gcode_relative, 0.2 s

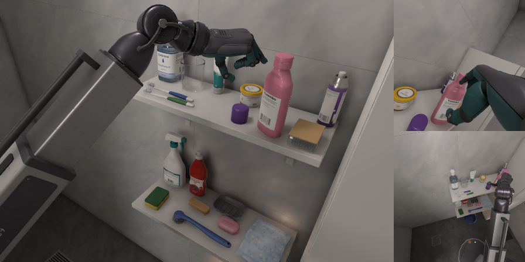R 292 -670 1523, 16 -55 -82, -15 -83 53, 40, tips 15 7 122, 16 89 122, 6 36 86, -9 31 79, -18 32 70. Camera -284 -421 1753, 81 -19 -55, -21 -98 4

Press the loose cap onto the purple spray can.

G91 G1 X6.3 Y5.7 Z-12.1 A0.0 B-6.2 C-5.4 S40.3
